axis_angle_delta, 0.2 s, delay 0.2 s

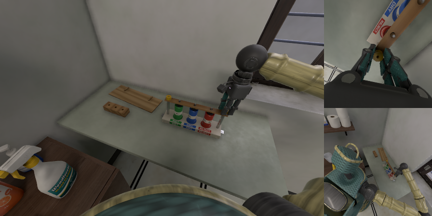R 468 -403 1061, 0 0 -100, 96 -27 0, 24. Base. Head -13 44. Camera 130 -20 1463, 70 -17 -69, -23 -97 0

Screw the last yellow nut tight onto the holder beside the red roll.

position: 0.0 -0.1 0.1; rotation: 0.03 -0.02 1.00 1.9; gripper: 3.5
